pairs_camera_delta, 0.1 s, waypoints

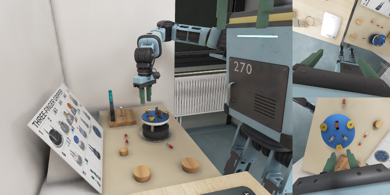R -2 12 904, 4 95 32, -64 27 -72, 34. L 205 -163 419, 4 94 33, -29 -31 91, 110. Base. Camera 473, -4 -94 -33

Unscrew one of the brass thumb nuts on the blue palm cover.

R: position x=+9 y=+19 z=+9 rotation rx=+0.3 ry=+4.4 rz=+1.4 | L: position x=+0 y=+0 z=+0 rotation rx=-0.1 ry=-0.1 rz=+0.1 | base forward=+0 left=+0 turn_left=+0.0
